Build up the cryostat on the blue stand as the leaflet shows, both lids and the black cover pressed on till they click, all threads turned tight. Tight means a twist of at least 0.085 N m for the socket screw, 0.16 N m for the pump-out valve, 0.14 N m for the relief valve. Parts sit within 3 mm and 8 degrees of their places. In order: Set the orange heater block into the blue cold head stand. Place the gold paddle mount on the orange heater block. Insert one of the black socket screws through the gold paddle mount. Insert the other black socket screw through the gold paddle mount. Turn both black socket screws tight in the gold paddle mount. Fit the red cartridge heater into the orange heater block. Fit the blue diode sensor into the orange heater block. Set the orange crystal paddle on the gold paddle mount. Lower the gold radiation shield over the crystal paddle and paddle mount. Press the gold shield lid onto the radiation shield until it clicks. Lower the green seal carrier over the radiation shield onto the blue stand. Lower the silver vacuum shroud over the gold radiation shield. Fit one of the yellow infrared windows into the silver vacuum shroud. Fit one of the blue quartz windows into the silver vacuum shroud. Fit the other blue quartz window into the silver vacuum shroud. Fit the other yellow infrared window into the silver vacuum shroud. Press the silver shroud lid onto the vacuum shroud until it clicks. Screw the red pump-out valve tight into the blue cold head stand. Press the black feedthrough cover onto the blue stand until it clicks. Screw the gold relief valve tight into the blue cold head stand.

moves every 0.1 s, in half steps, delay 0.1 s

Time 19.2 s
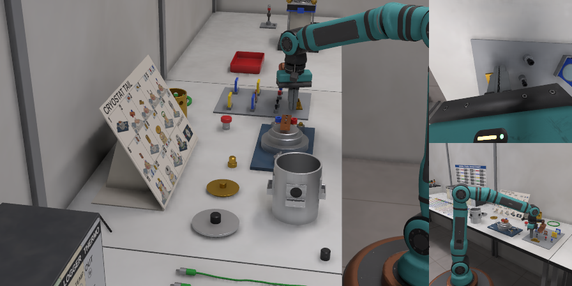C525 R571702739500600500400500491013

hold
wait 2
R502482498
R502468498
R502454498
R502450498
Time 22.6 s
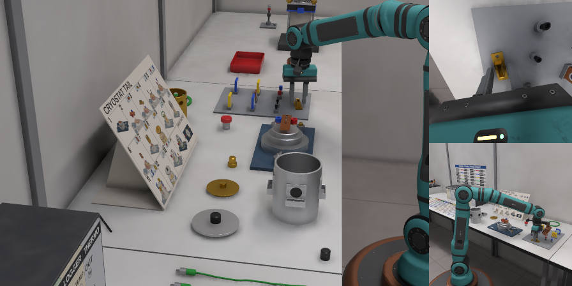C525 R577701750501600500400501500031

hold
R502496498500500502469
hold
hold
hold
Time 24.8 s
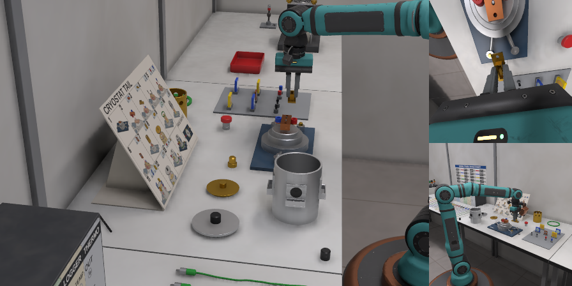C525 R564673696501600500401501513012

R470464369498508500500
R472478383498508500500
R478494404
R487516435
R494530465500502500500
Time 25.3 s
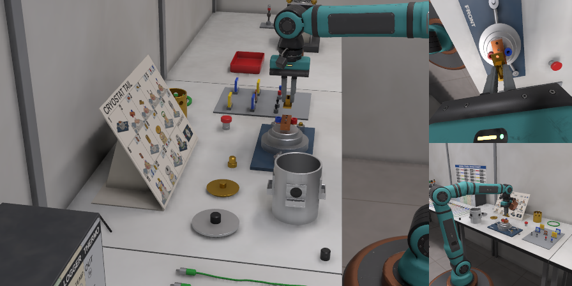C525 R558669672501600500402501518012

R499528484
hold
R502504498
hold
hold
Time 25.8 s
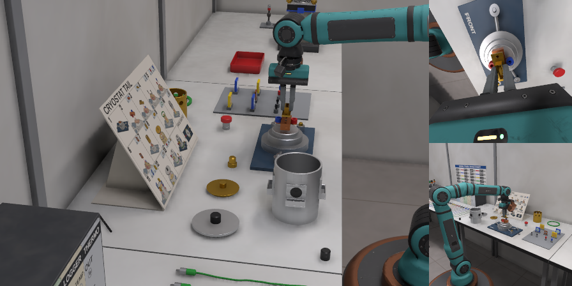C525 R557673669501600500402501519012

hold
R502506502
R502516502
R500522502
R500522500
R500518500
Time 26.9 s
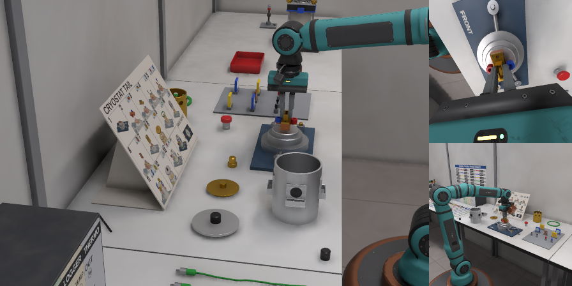C525 R557679669501600500402501519012

hold
hold
hold
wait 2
R502476500
R502458502
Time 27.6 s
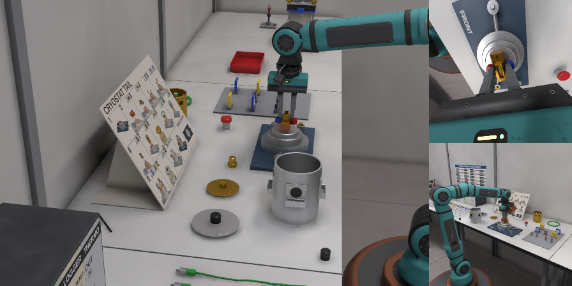C525 R557679669501600500402501519023

R503450514
R504458532
R506480564
R506502593500500500505
R504516617
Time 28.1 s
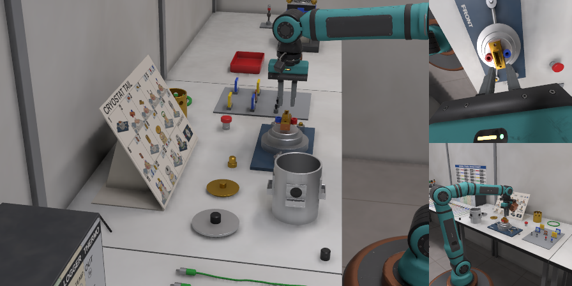C525 R557672676501600500402501519024

R502522628
R503524632
R501524634
R499526635502500502500
R499524635
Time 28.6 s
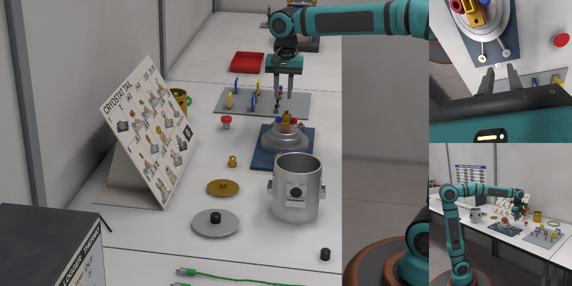C525 R557676703501600499402501519028

R499520635
R500516628
R498520608
R499526582
R501536547
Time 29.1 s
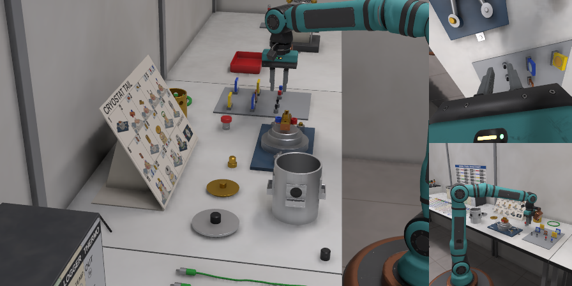C525 R557681729500600499402500519028

R502542522
R501532506
R502518500500500502500
hold
R502498500
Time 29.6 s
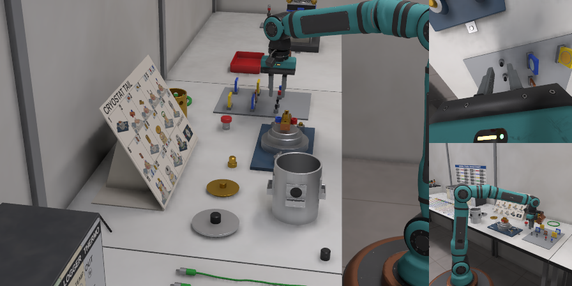C525 R557688733500600500402500519028

hold
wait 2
R502510500
R502524500
R500536500
R502538500
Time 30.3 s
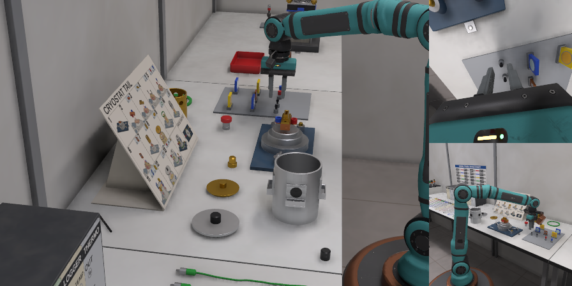C525 R557690734500600500402500519028

R502538500
R502532500
R502522498
hold
hold
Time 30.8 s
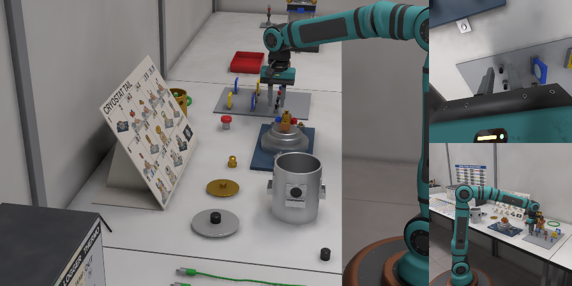C525 R556698734500600500402500519028

hold
hold
hold
R502498500500500500472
hold
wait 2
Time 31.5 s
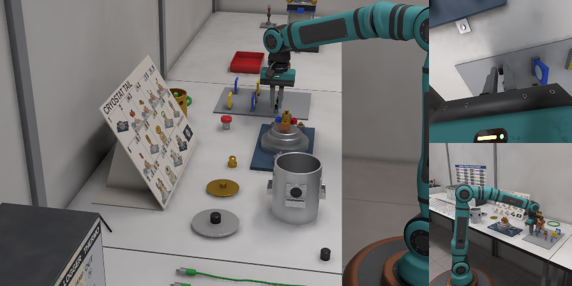C525 R556698734500600500402500519009

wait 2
R502478498
R501458496
R502438481
R500432459502500500500
R499434429
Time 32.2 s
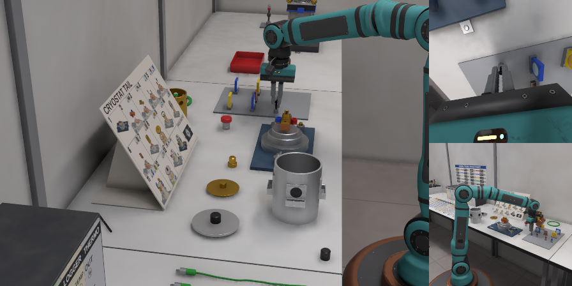C525 R556693733500600500402500519009

R497436403
R498440386
R499440380
R499442380
R499442380
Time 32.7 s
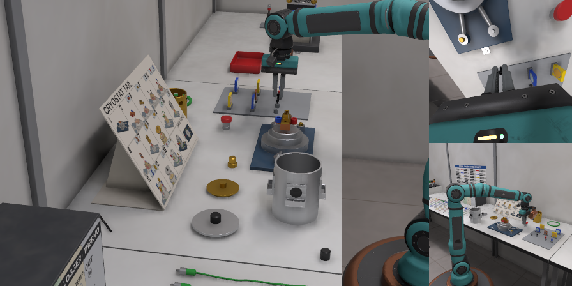C525 R556680714500600501402500519009

R501442380
R501442378500500500500
R501448378
R502454373
R502464373
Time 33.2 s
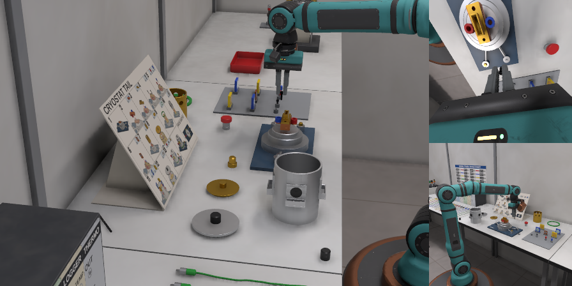C525 R555669689500600502402500519009

R502474373496500501500
R503492389
R503510410
R503528442496498501500
R502538467
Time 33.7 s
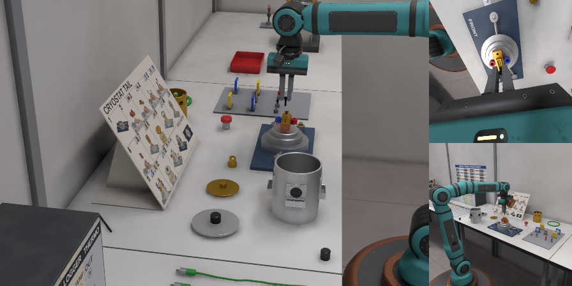C525 R555665665500600501402500519009

R502530487
R501518496
hold
hold
hold
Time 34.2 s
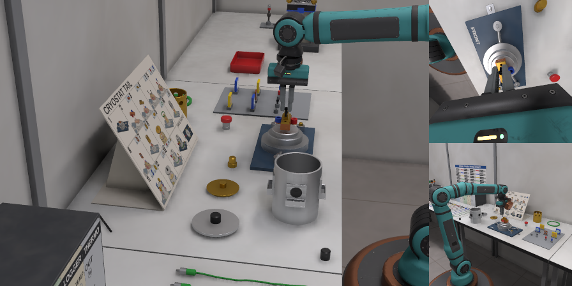C525 R555670661500600499402500518009

R502508500498502500500
R502518500496502501500
R502524500
R502524500
R502522500
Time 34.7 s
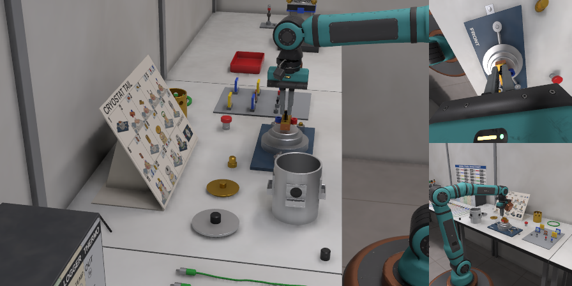C525 R555673661500600498402500519009

R502520500
R502520500
R502518500
R502514500
hold
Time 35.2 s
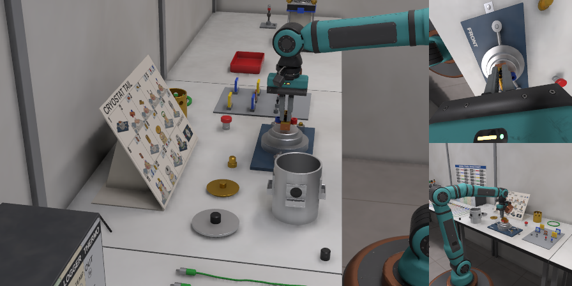C525 R555678661500600498402500519009

R502500500
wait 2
R502500500498500502510
R502500500498500502508
hold
R502498500500500500500
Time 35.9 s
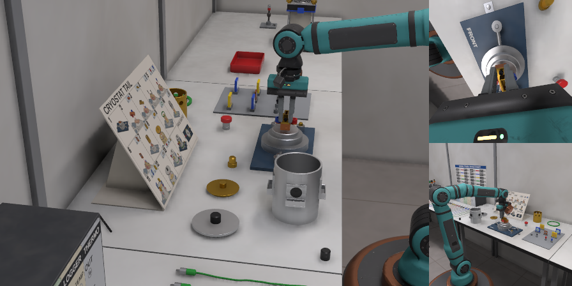C525 R556679661499600497402500519017

hold
hold
R502476502
R504458509
R510446539
R516450570502498498500
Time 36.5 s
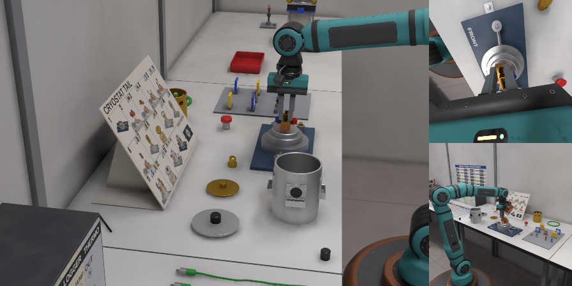C525 R556676661499600497402500519017

R518464604
R518480627502500498511
R516496639502500498500
R515508644
R509518643504500499500
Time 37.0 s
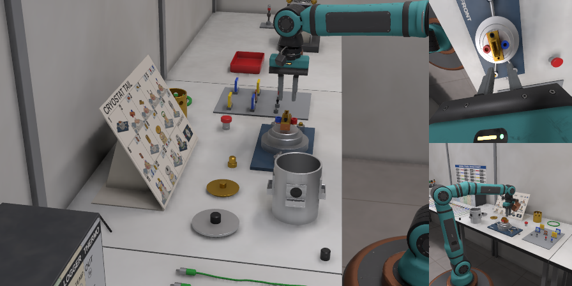C525 R558669682500600497402501519028

R509524643
R504526642
R505528642
R503530642
R503528642
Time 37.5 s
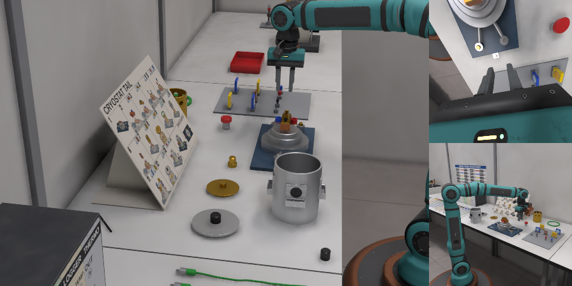C525 R559674712500600498402501519028

R503526642
R502522638504500501500
R503526622
R502532597
R502542563
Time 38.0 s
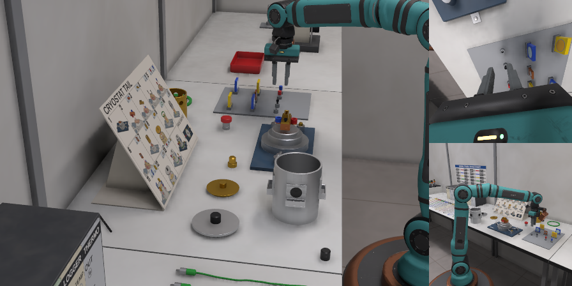C525 R560680741500600499402500519028

R502546532
R502536510
hold
hold
hold
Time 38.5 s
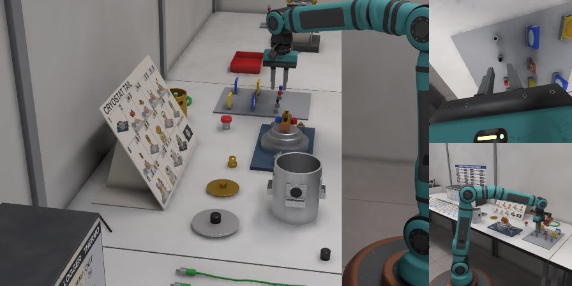C525 R560688749500600500402500519028

hold
R502510500
R500524502
R500536502
R500538502
R502536500
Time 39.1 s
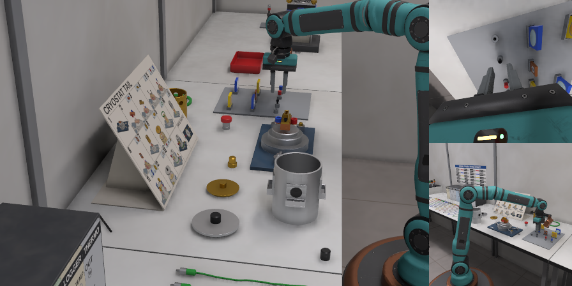C525 R559692749500600500402500519028

R502534498
R502522498
hold
hold
hold
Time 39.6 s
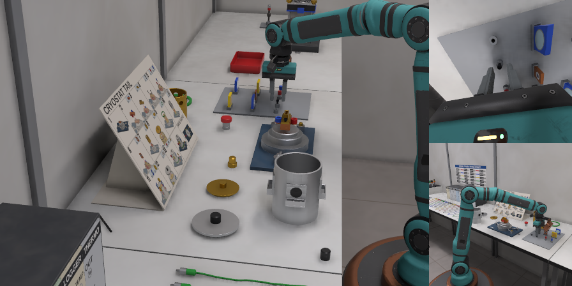C525 R559698749500600500402500519028

R502498500500500500472
hold
hold
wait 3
R504478497
R503458495
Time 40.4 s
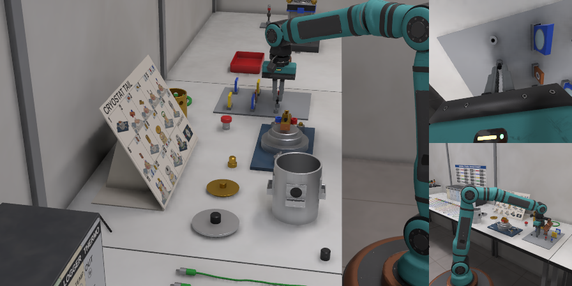C525 R559698750500600500402500519009

R503442481
R501440461
R501448429
R502454402
R502458382
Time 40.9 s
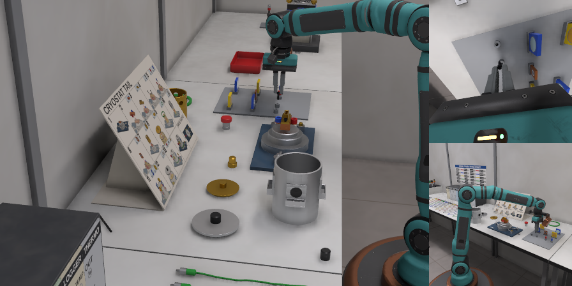C525 R559689744500600500402500519009

R501458376
R502458371498500500500
R502456373
R502456373
R500454374
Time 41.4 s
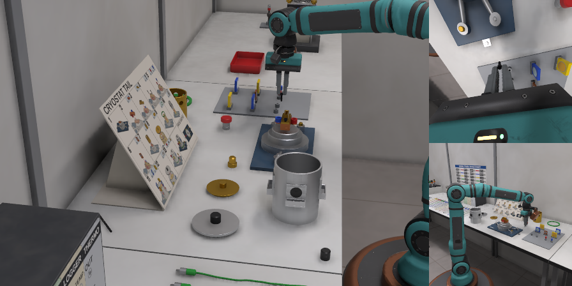C525 R559680719500600500402500519009

R500454372
R500452374
R501450378496500501500
R501450386
R500462402
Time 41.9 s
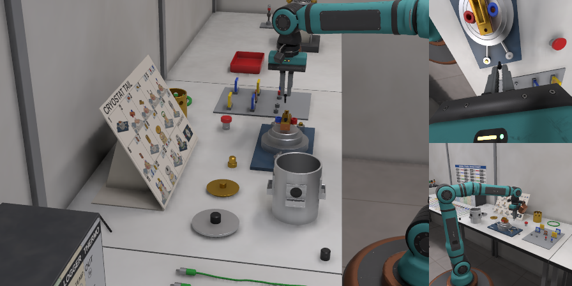C525 R559671693500600500402500519009

R500478425
R501504451
R501524473
R502524489
R502514498
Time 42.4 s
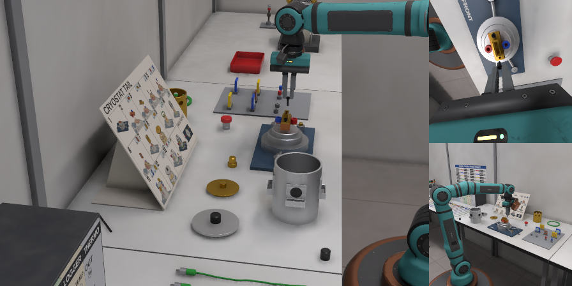C525 R559668678500600499402500519009

hold
hold
hold
R502508498500500502500
R502518498
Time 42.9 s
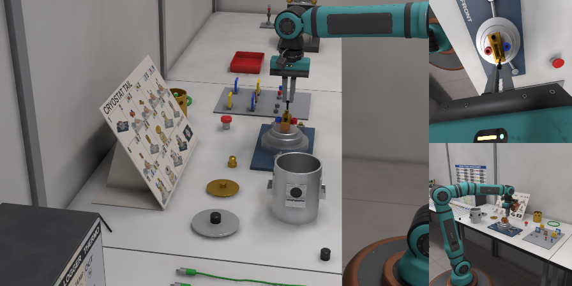C525 R559670678500600498402500519009

R502524498
R502524500
R502522500
R502522500
R502520500
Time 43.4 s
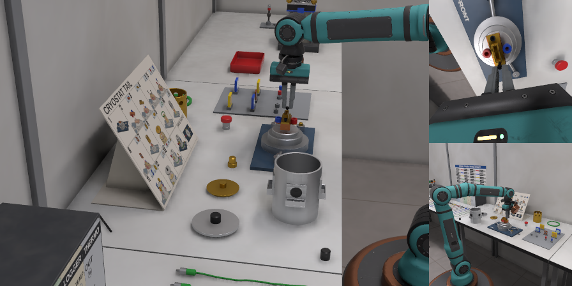C525 R559675678499600498402500519009

R502518500
R502512500
hold
hold
R502500500500500502510
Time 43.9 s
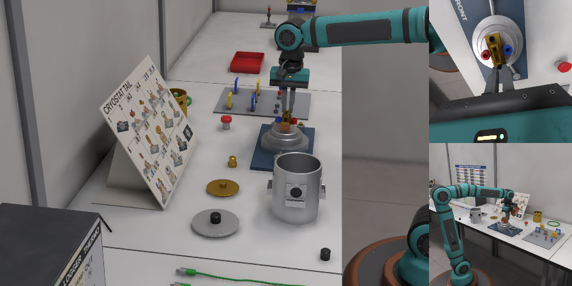C525 R559678678499600498402500519009

R502500500500500502508
hold
hold
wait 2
R502482498500498500500
R501466496500492500500
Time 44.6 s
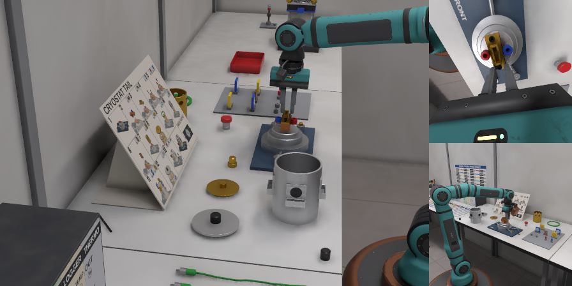C525 R559679678499600499402499519017

R502464491500468500500
R504474487502444500500
R506488485502422500500
R505494482502412500540
R505496482500408500540
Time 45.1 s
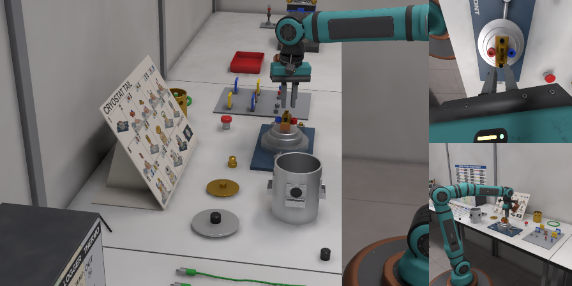C525 R559674676499600499401499486019

R506498481500408500540
R505498480500408500524
R506498480502408501500
R504496481502408501500
R505498483501410501500
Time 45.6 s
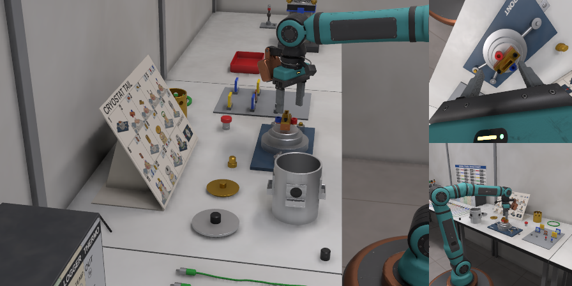C525 R560674672500600500431500427075

R504500483500416500500
R505502485500426500500
R503510488500448500500
R504518492500470500500
R503526497
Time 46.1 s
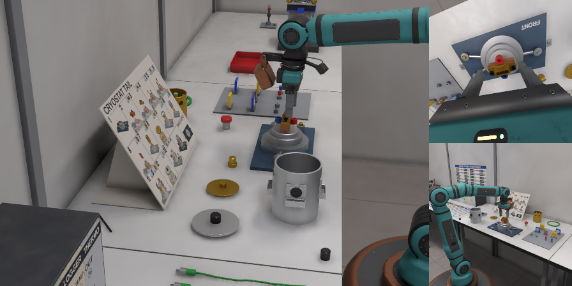C525 R560675669500600500478500402075

R502526500
R502518500
hold
R502502500
hold
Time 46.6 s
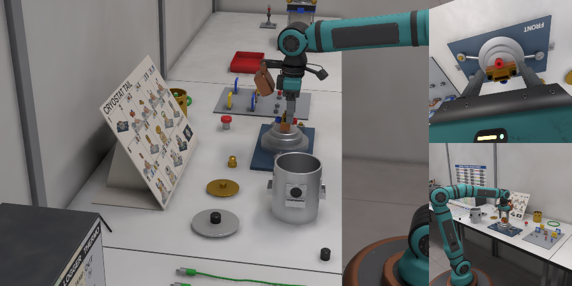C525 R560679669500600500481500402075

hold
R501498506500500500491
R498498511
R480498514
R462498513500500502500
R453498511500500502500
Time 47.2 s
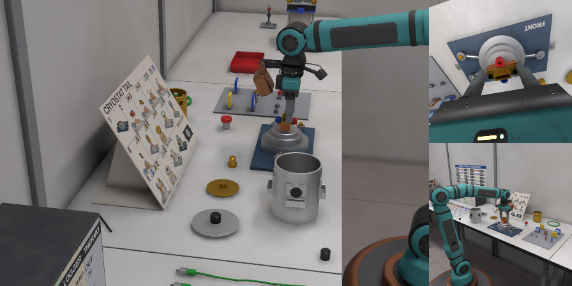C525 R559679669500600500481500402067

R460498503
R482498493
R507498484
R533496480
R550496482
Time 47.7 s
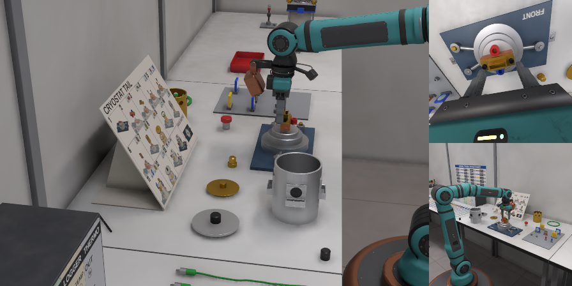C525 R554679669500600500481500402066

R555498490
R546496496
R521498506
R495498515
R469498518
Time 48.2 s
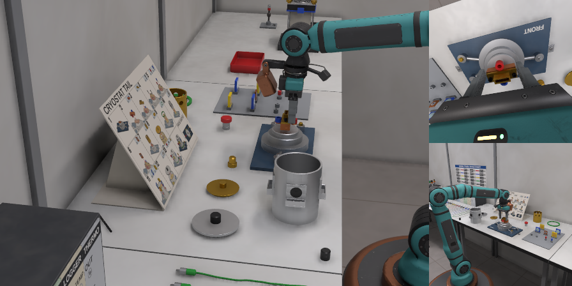C525 R561679669499600500481500402066

R454498515
R449498510
R460498503
R484498493
R509498484
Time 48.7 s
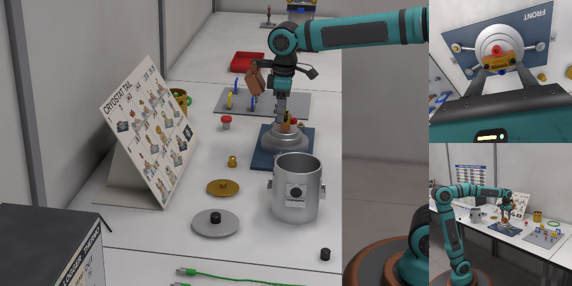C525 R553679670500600499482499402066

R533496480
R548496483
R555498490
R546496496
R521498506
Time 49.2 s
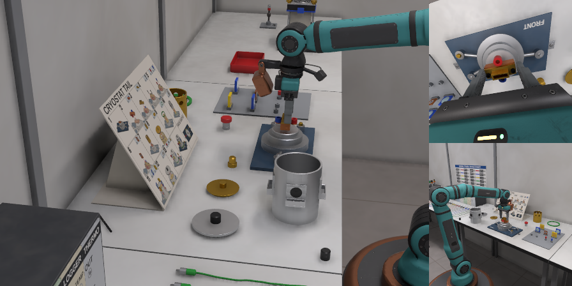C525 R560679668499600500482500402066

R495498515
R469498518
R454498515
R451498509
R460498503
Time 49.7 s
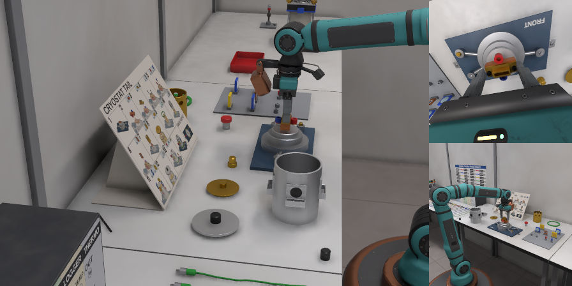C525 R556679670500600499482499402067

R484498493
R507498484
R533496480
R550498482
R555498490
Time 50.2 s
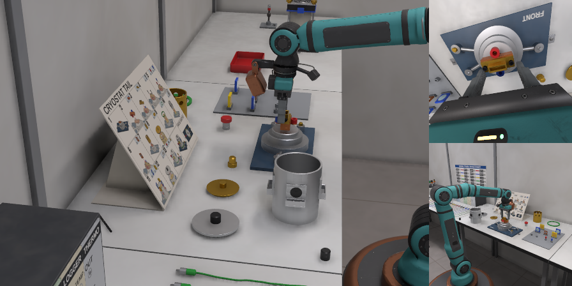C525 R555679669499600500482500402068

R546496496
R520498507
R495498515
R469498518
R456498514
